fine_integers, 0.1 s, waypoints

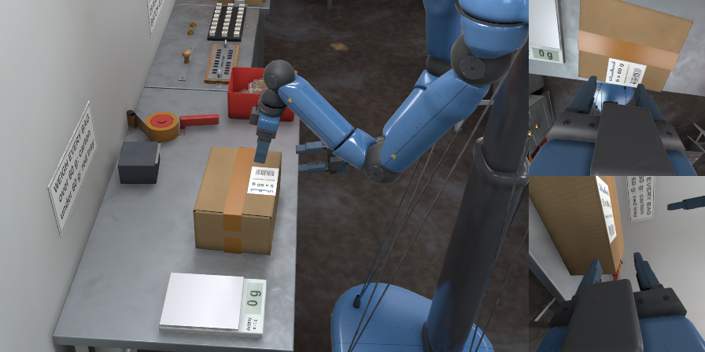R 388 -109 968, 98 1 -18, 18 0 98, 60. L 499 -7 1080, 17 -1 -99, -7 -100 0, 70. Base. Camera 482 1332 2112, 0 -77 -64, -100 -2 2
38783,-10917,96815,13353,13448,11302,5965,49909,-694,107975,31247,-1045,2631,7017,0,0,0

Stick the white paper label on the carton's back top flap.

done
